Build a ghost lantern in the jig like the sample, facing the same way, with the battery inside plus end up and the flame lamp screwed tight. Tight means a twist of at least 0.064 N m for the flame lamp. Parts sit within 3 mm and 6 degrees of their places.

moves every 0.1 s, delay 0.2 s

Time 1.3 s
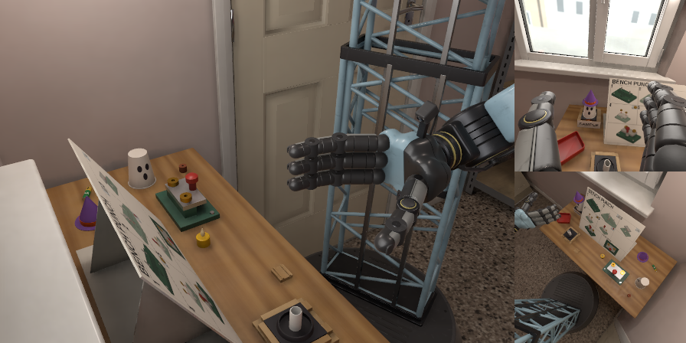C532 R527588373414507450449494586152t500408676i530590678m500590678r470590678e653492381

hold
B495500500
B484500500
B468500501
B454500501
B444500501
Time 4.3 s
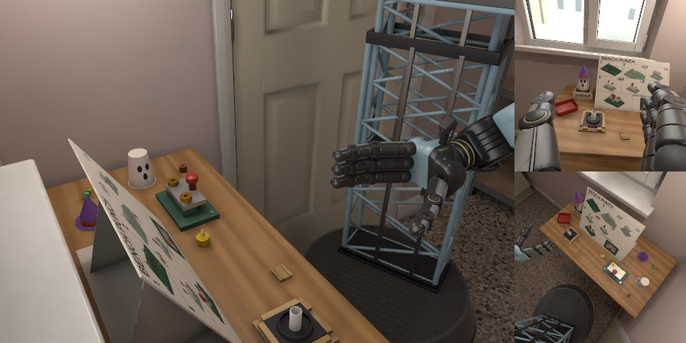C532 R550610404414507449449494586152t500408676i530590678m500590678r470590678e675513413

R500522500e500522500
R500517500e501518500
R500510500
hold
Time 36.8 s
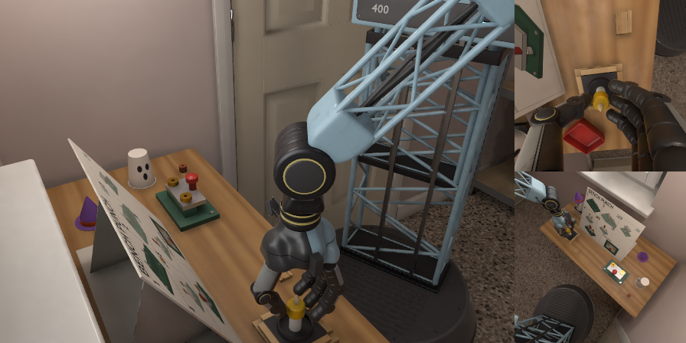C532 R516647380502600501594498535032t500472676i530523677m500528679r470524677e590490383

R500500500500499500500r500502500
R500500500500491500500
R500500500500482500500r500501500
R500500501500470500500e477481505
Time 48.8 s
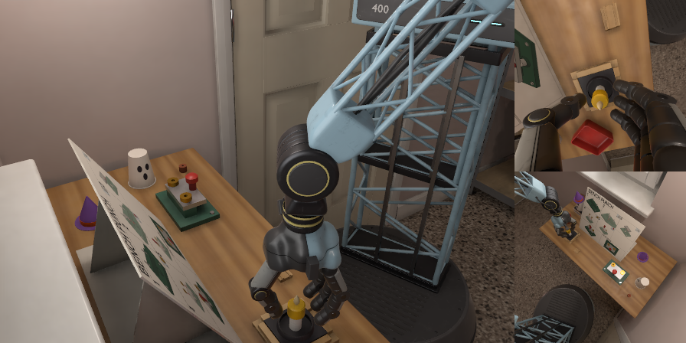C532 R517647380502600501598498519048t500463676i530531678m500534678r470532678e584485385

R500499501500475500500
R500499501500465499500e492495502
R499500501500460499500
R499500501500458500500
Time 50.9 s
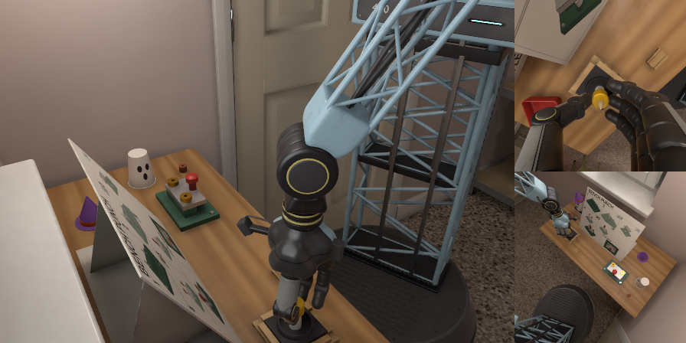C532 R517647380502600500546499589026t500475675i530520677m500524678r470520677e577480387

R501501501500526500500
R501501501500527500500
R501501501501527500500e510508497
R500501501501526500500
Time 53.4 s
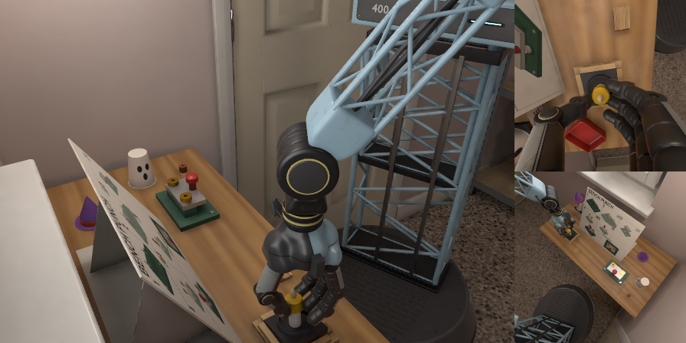C532 R517646379501600500595498533020t500478675i530517677m500521678r470517677e583484385

Rt500500499i500502500
Rt500500499i500503500m500502500r500502500
Rt500499499i500504500m500504500r500504500
Rt500495500i500509501m500507500r500508501
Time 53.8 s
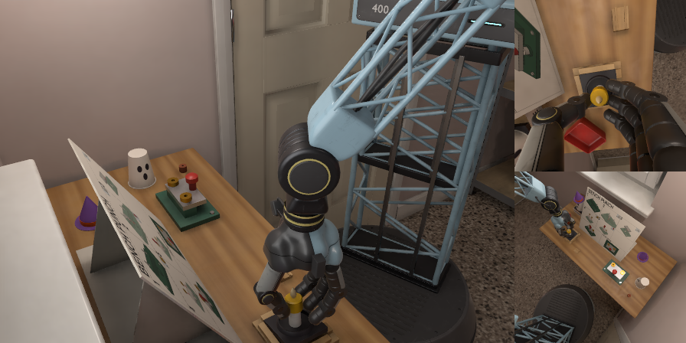C532 R517647380501600500595499532024t500474676i530518677m500522678r470518677e583483385

Rt500490500i500511501m500509500r500511501
Rt500488500i500511501m500508500r500511501
Rt500491500
Rt500498500
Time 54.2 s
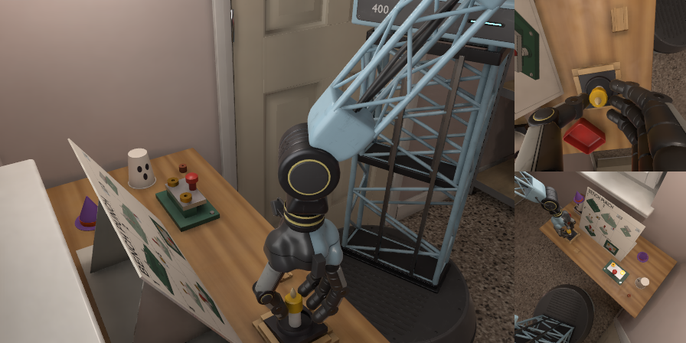C532 R517647380501600500595499532036t500469676i530526678m500529678r470526678e583484385

Rt500502500
R500500500500497500500t500502500i500499500m500498500r500499500
R499500501500489500500t500500501i500499500m500499500r500499500
R499499501500480500500t500504499i500497499m500497499r500497499
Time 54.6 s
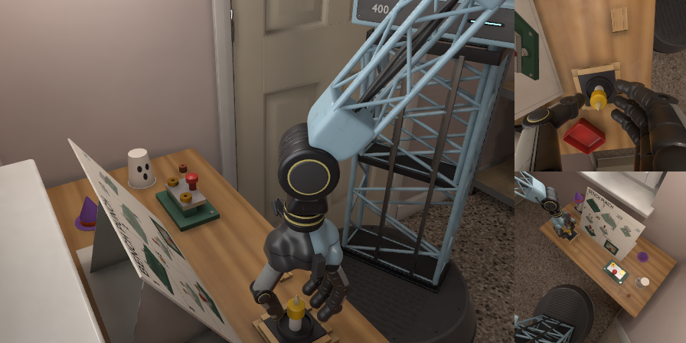C532 R517647380502600500595498532048t500463676i530533678m500533678r470533678e583484385

R498499501500471500500t500502500i500499500m500499500r500499500e493496502
R499499500501467500500t500503500i500499500m500498500r500499500
R499500501501469500500t500499500i500501500m500501500r500501500
R499499500500475499500t500501500m500501500r500501500
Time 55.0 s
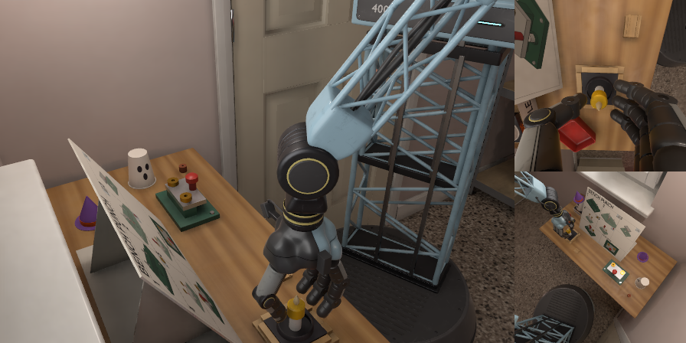C532 R517647380501600500584499554043t500465675i530531678m500531678r470531677e581482386

R499500501500484499500m500501500
R500500500500492500500
hold
hold
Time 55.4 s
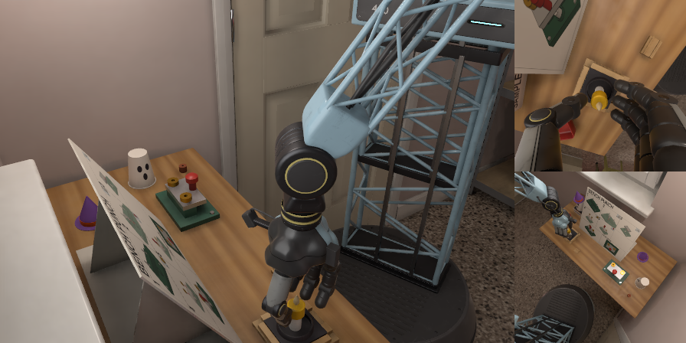C532 R516647381502600501560498580043t500466676i530532678m500532678r470532678e577481387

Rm500499500
Rt500504500i500497500m500496500r500497500
Rt500507500i500493500m500492500r500493500
Rt500510500i500490500m500490500r500490500
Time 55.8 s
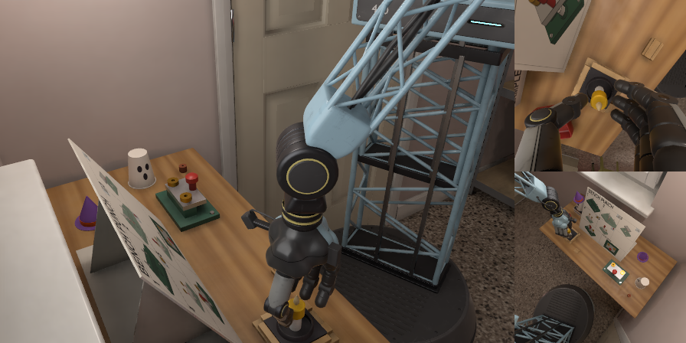C532 R517647381501600501558499582042t500466676i530532678m500532678r470532678e578480387

Rt500504500i500496500m500495500r500496500
Rt500499500i500496500m500496500r500496500
Rt500502499i500501500m500499499r500501500
Rt500508498i500498500m500496499r500498500
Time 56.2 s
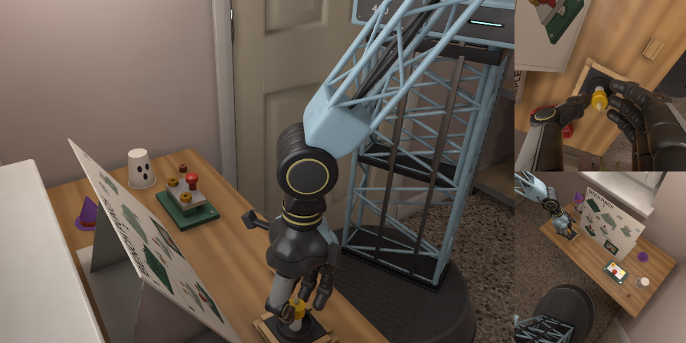C532 R517647381501600501558499582028t500473676i530524678m500524678r470524678e578480387

Rt500513496i500496499m500494498r500496499
Rt500514496i500494498m500493498r500494498
Ri500495498m500491497
Rm500490497r500497499
R500500501i500498500m500489497r500498500
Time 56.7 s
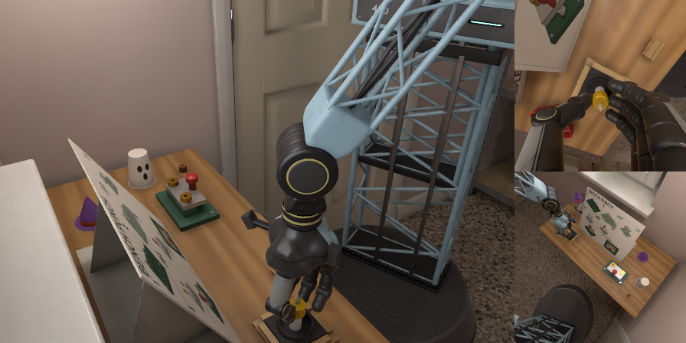C532 R517647380501600501558499581025t500475675i530520677m500524678r470520677e578480387

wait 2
R500500501500504500500i500499500m500488497r500499500
R500500501500507500500
R500500501500510500500
R501501500500510500500
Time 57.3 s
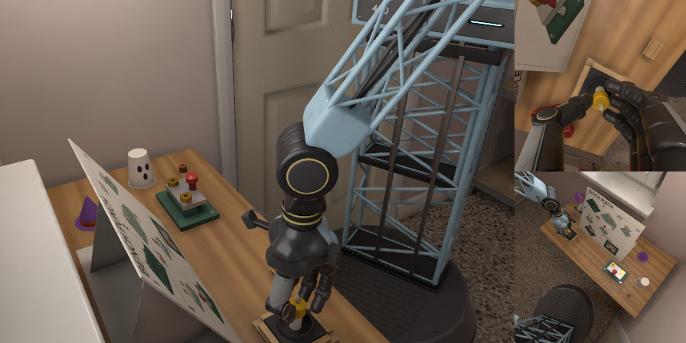C532 R517647380501600501559499581025t500476675i530517676m500525678r470517676e578480387

R501501500500510500500
R501501501500510500500e505504498
R500500500500498500500
hold
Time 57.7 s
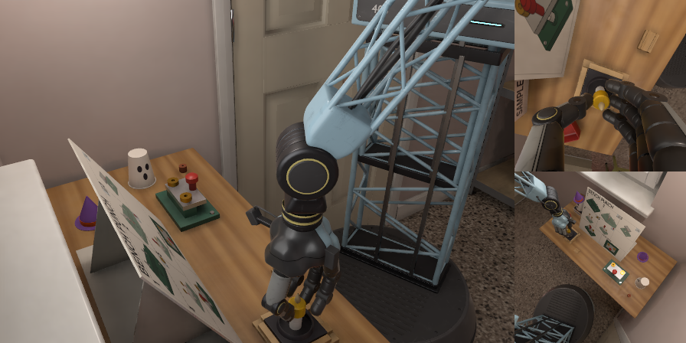C532 R517647380501600501569498572025t500477675i530516676m500525679r470516676e579481386

Rt500511497m500487496
hold
R500500501
R500500501500501500500t500509497
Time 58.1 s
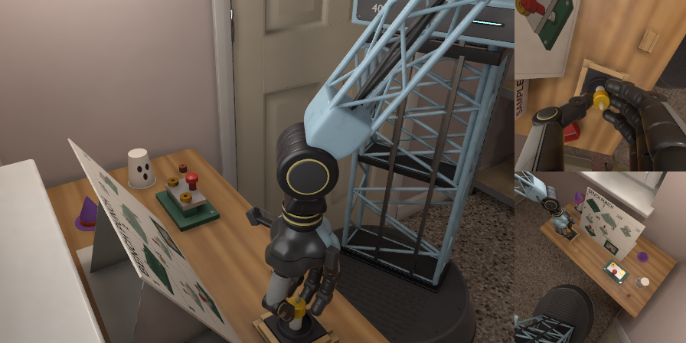C532 R517647380501600501568498573025t500477675i530516676m500525679r470516676e579481386

R500500501500503500500
R500500501500506500500t500508497
R500500500500508500500i500501500r500501500
R500500500500508500500t500508498
R500500500500500500500
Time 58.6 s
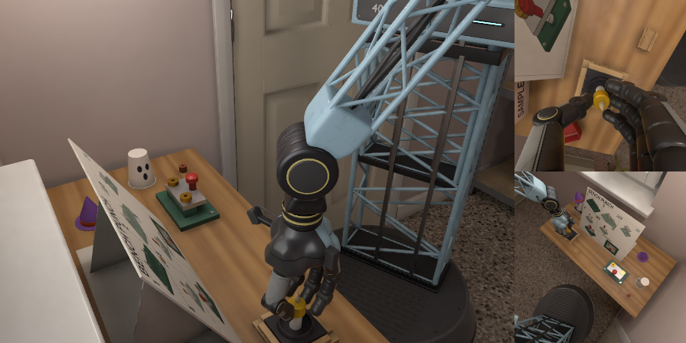C532 R517646380501600501571498571025t500477675i530516676m500525679r470516676e579481386

hold
Rm500488496
hold
hold
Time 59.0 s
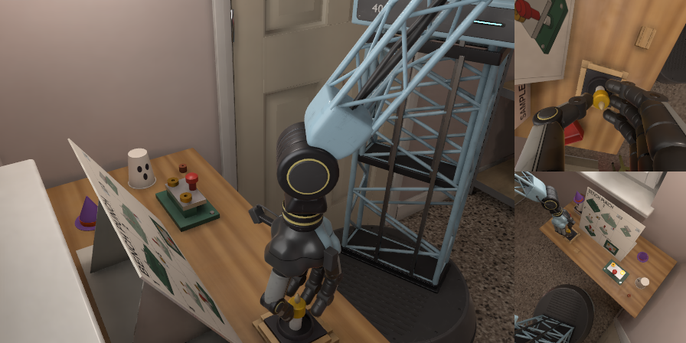C532 R517646380501600501572498569025t500476676i530517676m500525679r470517676e580481386

hold
Rt500503500i500507503m500492499r500507503
Rt500485506i500534508m500511504r500533508
Rt500459508i500568502m500538506r500563504
Rt500448504i500591481m500550503r500588484
Rt500447495i500570475m500548496r500572475
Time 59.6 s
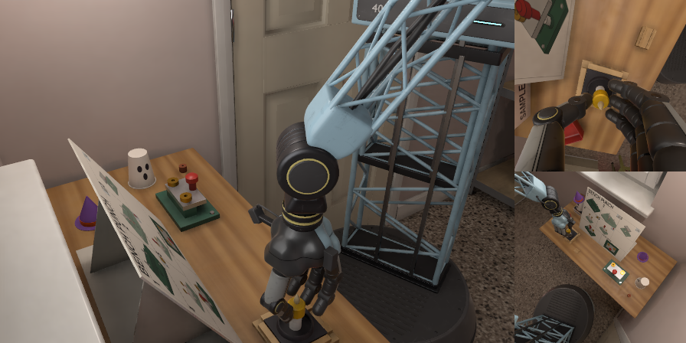C532 R517646380501600501573498569029t500473677i530528680m500526680r470528680e580481386

Rt500464492m500533493
Ri500515489r500518486
Ri500507494m500508497
Rt500495498
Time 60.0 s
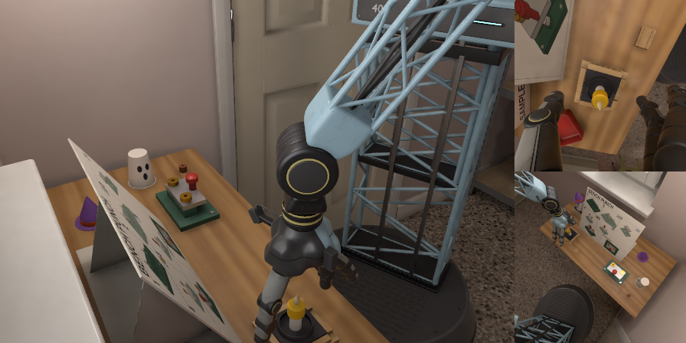C532 R517646380502600501573498569143t500417680i530618662m500583681r470617663e579481386

R500494500
R500484500t500499499
R495477504501498503500t500504500m500496500
R489476511502495508500t500507500i500504496m500493500
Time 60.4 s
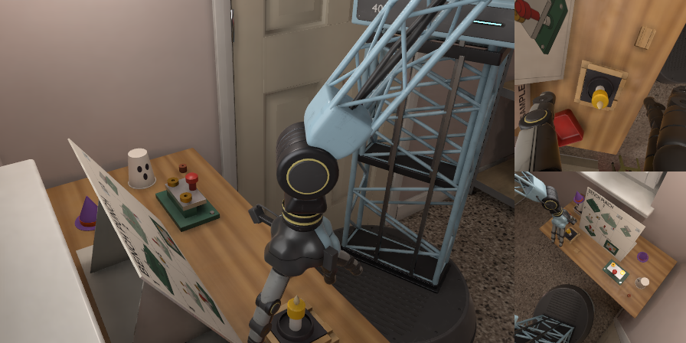C532 R517646380502600501573498569152t500407676i530621660m500590678r470624657e580481386

R483481519504492513500t500509500m500491500
R478486522506491515500t500510499m500490499e527499499
R476491525507490516500t500509499m500490499e527508497
R475495526508490517500t500508500m500490500e524512496
